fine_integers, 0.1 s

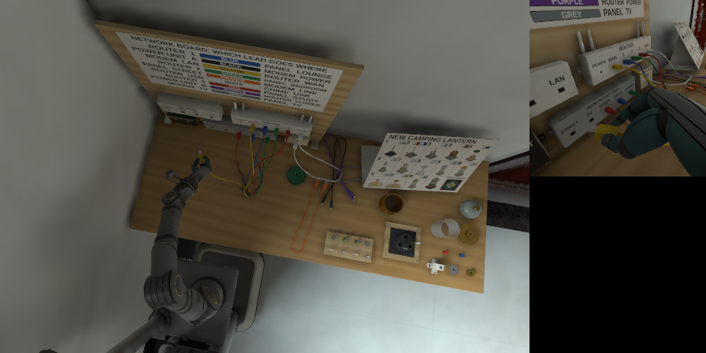R 570 114 190, 74 32 -60, 40 -92 0, 3, tips 13 29 103, 14 52 105, 6 38 52. Base. Camera 322 -166 1356, 19 2 -98, 18 -98 1
57023,11443,19030,-26004,-5431,-13056,312,1340,2894,10349,1363,5178,10478,571,3753,5235,0,0,0

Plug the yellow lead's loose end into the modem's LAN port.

59509,11014,20236,-27299,-2536,-13630,0,1526,4556,9727,1606,3490,9833,567,3755,5227,2,0,0
